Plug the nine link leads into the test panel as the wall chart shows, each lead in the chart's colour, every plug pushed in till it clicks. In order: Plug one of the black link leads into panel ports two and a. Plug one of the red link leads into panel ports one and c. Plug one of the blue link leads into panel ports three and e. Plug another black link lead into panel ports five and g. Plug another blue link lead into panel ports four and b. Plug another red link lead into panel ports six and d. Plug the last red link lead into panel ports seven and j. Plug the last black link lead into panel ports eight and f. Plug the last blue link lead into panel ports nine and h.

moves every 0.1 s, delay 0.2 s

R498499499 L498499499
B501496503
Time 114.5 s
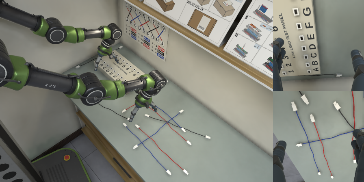C549 R511768440500600500586500551126t500425646i512574647m488574647e456681408 L454768535500600500414500449126t500575645i512426647m488426647e399681503

B503484512
B507469523
B511455532
B513447538
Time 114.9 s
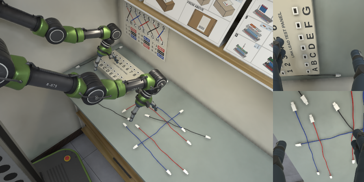C549 R512768442500600499585500553126t500425646i512574647m488574647e458681407 L453768535500600499415500447126t500575645i512426647m488426647e400681501

B513444540
B512448538
B510457531
B507470523
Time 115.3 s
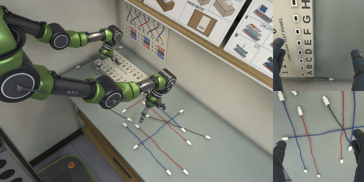C549 R525768441499600500579500562126t500425646i512574647m488574647e473681403 L457768528499600500421499438126t500575645i512426647m488426647e406681491

B504486511
hold
hold
hold
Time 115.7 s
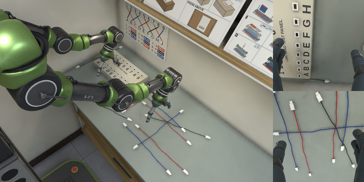C549 R531768443499600500575500566126t500425646i512574647m488574647e482681402 L458768526499600500425499434126t500575645i512426647m488426647e409681484

hold
hold
hold
hold
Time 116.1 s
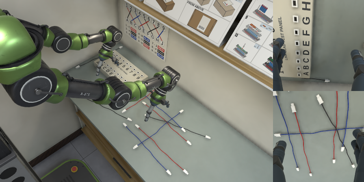C549 R529768444500600500575500566126t500425646i512574647m488574647e482681402 L456768527500600500425500434126t500575645i512426647m488426647e409681485

hold
hold
R499502501503501496500t500502500i500498500m500498500 L500503501504499496500t500497500i500503500m500503500
R500506503507502492500t500504501i500497501m500497501 L502507501508498491500t500496501i500503501m500503501
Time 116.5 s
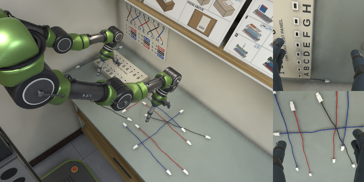C549 R530768443500600500575500566126t500425646i512574647m488574647e482681402 L457768526500600500425499434126t500575645i512426647m488426647e409681485

R498506502510503489500t500516505i500488504m500488504 L501507497511496487500t500484505i500513504m500513504
R493502500513505487500t500504501i500499501m500499501 L497501492512494485500t500496501i500503501m500503501
R485496499514507486500t500514504i500489503m500489503 L491495486512490484500t500484504i500512503m500512503
R477492500515511487500t500495497i500503498m500503498 L485491480511486484500t500505497i500497498m500497498
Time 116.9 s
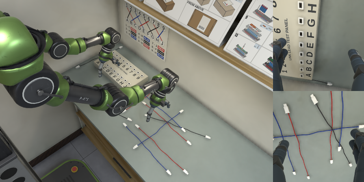C549 R531770445508599507576490564117t500433648i512568649m488568649e478686398 L458770527509599508427512433117t500567648i512433649m488433649e405687480

R467493503516515489500t500503500i500497500m500497500 L478492472509480483500t500496500i500503500m500503500
R458497505517518492500t500516502i500488502m500488502 L472495466507474482500t500509496i500494497m500494497
R451503508516521497500t500499499i500502499m500502499 L468500462503469483500t500496500i500503500m500503500
R448507510514522502500t500507501i500495501m500495501 L467504460498466485500t500506498i500495498m500495498
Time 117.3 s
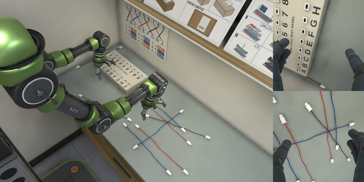C549 R523768446524595521581469550112t500436648i512565649m488565649e463699386 L454768521524594523443532424111t500564648i512435649m488435649e388700466

R448510512512522506500t500485495i500510496m500510496 L467507461494465488500
R449513513510522509500t500489497i500507497m500507497 L469509463490465490500i500496499m500496499
R452515513507521511500t500489497 L471511466488465493500t500503499
R455516513505521513500 L472512469486465494500
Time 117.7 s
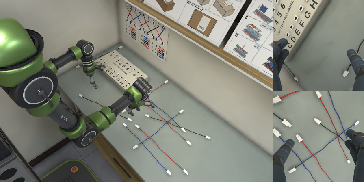C549 R507770449529591529590464524109t500438648i512564649m488564649e449705375 L443769508528591532481538409119t500568646i512432647m488432647e369707450

R458517513503521515500 L474513474484466496500
R461518513502521516500 L476514477483466496500
R464518513500520517500 L479514482483466498500
R468518513498520517500 L481515485482467499500
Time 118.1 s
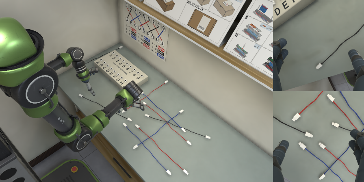C549 R492776454522594527597477499121t500430646i512569647m488569647e444707372 L435773498522594527520523405122t500570645i512431647m488431647e359708440

R472518513497519517500 L483516490481467499500
R476520512495520517500 L485517494481467500500
R481520513493520518500 L487519498480468500500
R486521512491520519500 L490520501480469501500
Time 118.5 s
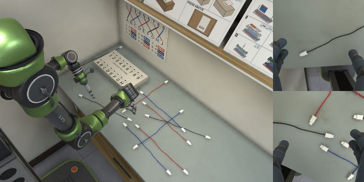C549 R482782458510597521597495477121t500430646i512569647m488569647e444706374 L428778494516598515555504417122t500570645i512431647m488431647e355708436

R492518511490518517500 L493519504482473501500
R496515508491514514500 L497517506485479502500
R499509505494509509500 L499511504491487501500
hold
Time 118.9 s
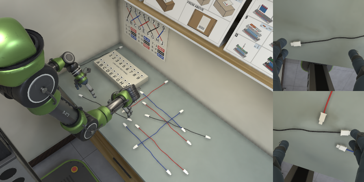C549 R477789462494599510589510456121t500430646i512569647m488569647e449704381 L425785494512599498580489441122t500570645i512431647m488431647e357708437

L499501500499498500500
hold
R499499498500500500500
hold
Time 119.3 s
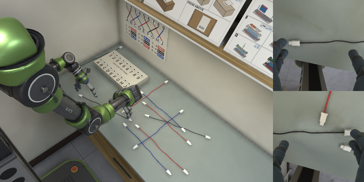C549 R477791463488599507586514450121t500430646i512569647m488569647e453702386 L425787495512599493585486449122t500570645i512431647m488431647e358708439

hold
L502501494501499499500
L503504489502499498500
L503509488501498499500
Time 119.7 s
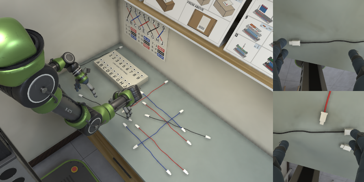C549 R477791463488599507586514450121t500430646i512569647m488569647e453702386 L425787495512599493585486448122t500570645i512431647m488431647e358708439

L502513492500499501500
L501511496
L500507499499500501500
L500502500
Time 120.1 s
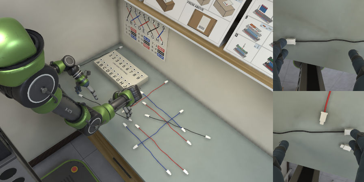C549 R477791462488599507586514450121t500430646i512569647m488569647e453702386 L426790492512599494585486450122t500570645i512431647m488431647e357708437

hold
hold
hold
hold
hold
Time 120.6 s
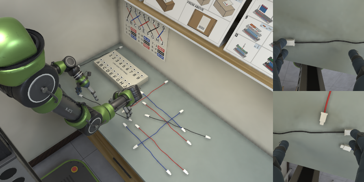C549 R477791463488599507586514450121t500430646i512569647m488569647e453702386 L426792492512599493585486450122t500570645i512431647m488431647e358708438

L500499499
L500499498
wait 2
L499499499
hold
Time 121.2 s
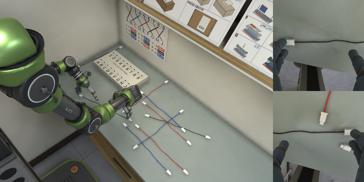C549 R477791463488599507586514450121t500430646i512569647m488569647e453702386 L426791492512599493585486450122t500570645i512431647m488431647e358708438

hold
R498505502 L503505498
R497510504 L507509496
R497512505 L507512496
R498511503 L505511497
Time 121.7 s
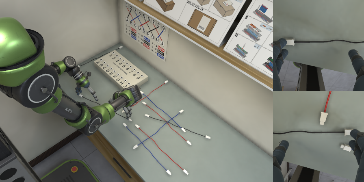C549 R476792463488599507586514450121t500430646i512569647m488569647e453702386 L427792491512599493585486450122t500570645i512431647m488431647e358708438

R499508501 L501508499
R499506499 L500506499
R499505498 L499504499
R500503498 L499504499
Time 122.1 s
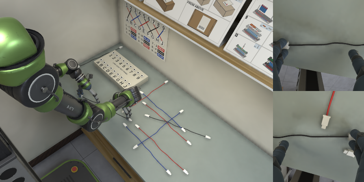C549 R476795464488599507586514450121t500430646i512569647m488569647e454700389 L428796491512599493585486450122t500570645i512431647m488431647e359708440

R500503498
hold
hold
hold
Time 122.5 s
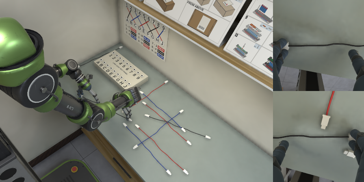C549 R476796464489599507586513450121t500430646i512569647m488569646e455700390 L428797491512599493585486450122t500570645i512431647m488431647e359708440

R499494498 L500494499
R500487498 L499487500
R503483496 L495483501
R507484495 L492483503
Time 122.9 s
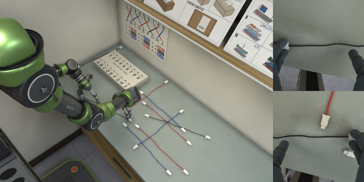C549 R476796464489599506586513450121t500430646i512569647m488569646e455700390 L428796491511599493585487450122t500570645i512431647m488431647e359708440

R506489494 L491489502
R504494496
hold
hold
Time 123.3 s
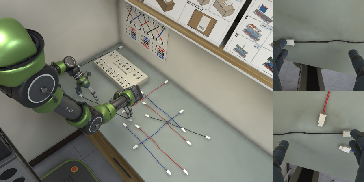C549 R478791463488599507586514450122t500430646i512569647m488569646e453701387 L426791492512599493585486450122t500570645i512431647m488431647e358708438

L500499500
hold
hold
hold
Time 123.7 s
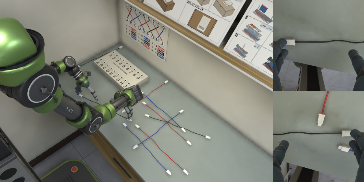C549 R478791463488599507586514450122t500430646i512569647m488569646e454701387 L426791492512599493585486450122t500570645i512431647m488431647e358708438

R499499498
hold
hold
hold
R495503502 L504504497
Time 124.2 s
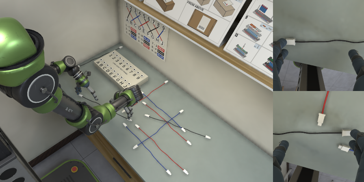C549 R478791462488599507586514450122t500430646i512569647m488569646e453702386 L426791492512599493585486450122t500570645i512431647m488431647e358708438

R491506504 L508508495
R491507504 L508510495
R495506502 L505508497
R498505500501500501500 L501506499
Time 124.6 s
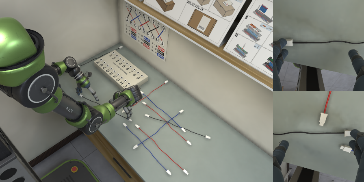C549 R476792463488599507586514451122t500430646i512569647m488569646e453701387 L428793491512599493585486450122t500570645i512431647m488431647e358708439

R499505500 L500505499
R499505500 L500505499
R500506499 L500505499
R499506499 L499506499
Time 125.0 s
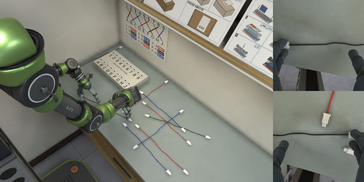C549 R476794464487599507586515451122t500430646i512569647m488569646e454701388 L428795491512599493585486450122t500570645i512431647m488431647e359708440

R499506498 L499507499
R499507498 L498509499
R499508498 L498511498
R499510499 L497514498
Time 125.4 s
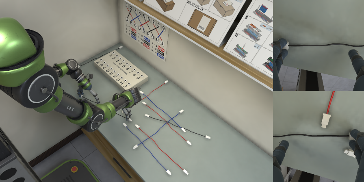C549 R476796464488599508586515451122t500430646i512569646m488569646e455700389 L429796491511599494586487450122t500570645i512431647m488430646e359708440

R499510499 L497516498
R499512499 L496519498
R498514498 L495521498m500502502
R498515498 L495523498
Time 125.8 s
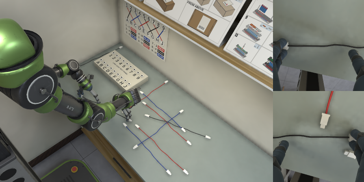C549 R476797463489599507586513450122t500430646i512569646m488569646e455699391 L429797491508600496586490450123t500570645i512431647m488430645e360708441

R498515498 L495524498
R498514498i500499501m500500501 Lm500503503
R498512498501499504500 L494521498
R499507499 L494516498
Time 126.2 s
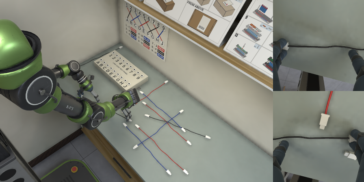C549 R476799463492599506586510450122t500430646i512569646m488569646e456699392 L429797491506600498587494451123t500570645i512431647m488429645e360708442

R499501499 L495510498m500504504
R500496500 L496505499
R500492500m500500501 L496501499
R500489501m500500501 L496499499
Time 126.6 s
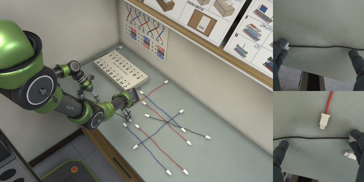C549 R476799463492600505586509450122t500430646i512570646m488569646e455699392 L429797491505600498587494450122t500570645i512431647m488430646e360708441

R499488501i500499501 L497497499
R499490501 L498497499
hold
Lm500502500
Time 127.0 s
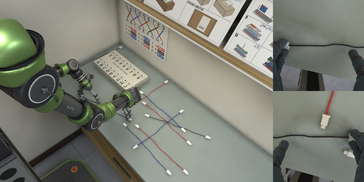C549 R476796464488599507586513451122t500430646i512569647m488569647e455700390 L429796491509599495586490450122t500570645i512431647m488431648e359709440

hold
Rm500500499
Ri500499500 Lm500501500
Rm500501499 Lm500502500
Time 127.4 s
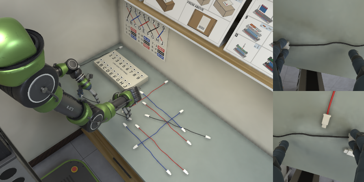C549 R476795464488599507586514451122t500430646i512569647m488569648e454700389 L428796491511599493585487450122t500570645i512431647m488431648e359708440

hold
Lm500502500
Ri500499499 Lm500502500
hold
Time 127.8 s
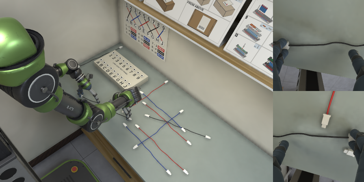C549 R476795464488599507586514451121t500430646i512569647m488569647e454700389 L429796491512599493585487450122t500570645i512431647m488431647e359708440

Lm500501500
R500500499
hold
hold
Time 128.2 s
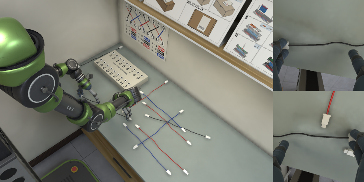C549 R476795464488599507586514451121t500430646i512569646m488569647e454700389 L429796491512599493585486450122t500570645i512431647m488432647e359708440

L499496499
Ri500500501 L499492500m500500499
Rm500502499 L495488502500500499500m500499500
L492488503
L492491502
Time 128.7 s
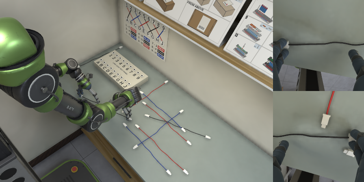C549 R476795464488599507586514451121t500430646i512569646m488569647e454700389 L428794491512599493585486450121t500570645i512431647m488432646e359708440

L495495501
hold
hold
hold
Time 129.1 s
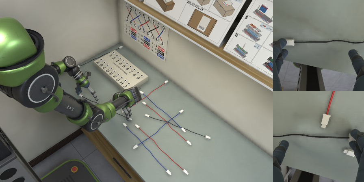C549 R476795464488599507586514451122t500430646i512570647m488570646e454700389 L426792492513599493585486450122t500570645i512431647m488431647e358708438

L504504498500499500500
L507509497
Rm500500501 L507511496
L504511497
Ri500498500 L501508498
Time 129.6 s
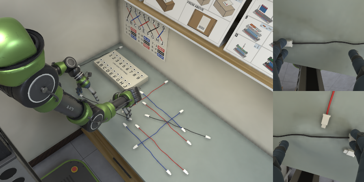C549 R476795464488599507586514451122t500430646i512570647m488570646e454700389 L428793492512599493586486450122t500570645i512431647m488431647e358708439

L500506499
L500504500
Rm500500499 L500504499
hold
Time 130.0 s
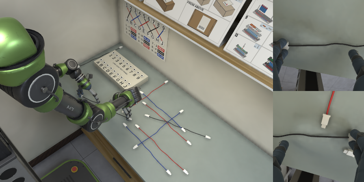C549 R476795464488599507586514451121t500430646i512569647m488569647e454700389 L428796491512599493586486450122t500570645i512431647m488431647e359708440

Rm500501499
hold
hold
Ri500500501 L499494499
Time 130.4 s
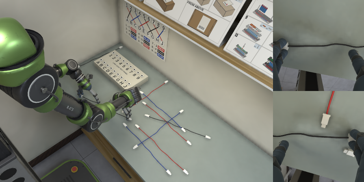C549 R476795464488599507586514451121t500430646i512568647m488568647e454700389 L429797491512599493586486451123t500570645i512431647m488430646e359708441

L498487499
L495484501m500501500
L492484504
L492490503
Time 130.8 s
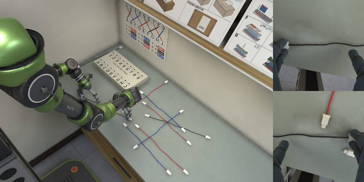C549 R476795464488599507586514451121t500430646i512569647m488569647e455700389 L428795491512599493586486450122t500570645i512431647m488431647e359708440

Ri500500499
Rm500501499 L497498500
hold
hold
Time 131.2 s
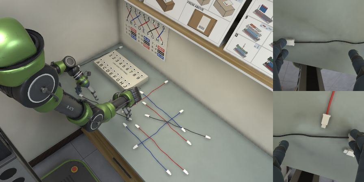C549 R476795464488599507586514451121t500430646i512569647m488569647e454700389 L426791492513599493586486450122t500570645i512431647m488431647e358708438

hold
Rm500501500 L504504497
L507507494500501501500
L507509494
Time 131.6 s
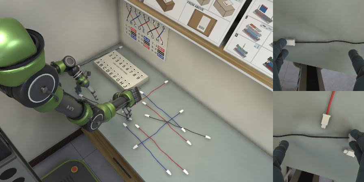C549 R476795464488599507586514451122t500430646i512569646m488569646e454700389 L426791492513599493586486450122t500570645i512431647m488431646e358708438

Rm500501501 L504507496
L501506498
Ri500499501 L500505499
L500505499
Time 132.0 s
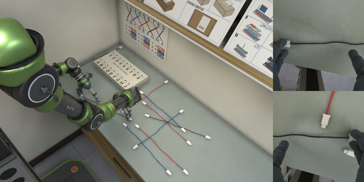C549 R476795464488599507586514451122t500430646i512569646m488570647e454700389 L428794491511599493585486450122t500570645i512431647m488431646e359708440

L500505499
Rm500500499 L500506499
L499507499
L498509498
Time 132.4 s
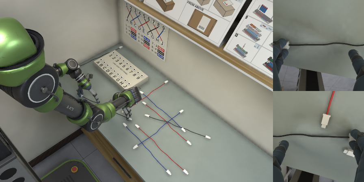C549 R476795464488599507586514451122t500430646i512570647m488570647e454700389 L428796491511599493585486450122t500570645i512431647m488431646e359708440

L497511498
L498509499
L498511498
L498512498i500502501m500500501
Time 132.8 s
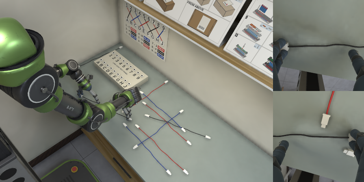C549 R476795464488599507586514451122t500430646i512569647m488569646e455700389 L428798491511599494585488450123t500570645i512429646m488430646e360708441

L497514497
L497516497i500503501
L496517497
Li500504501
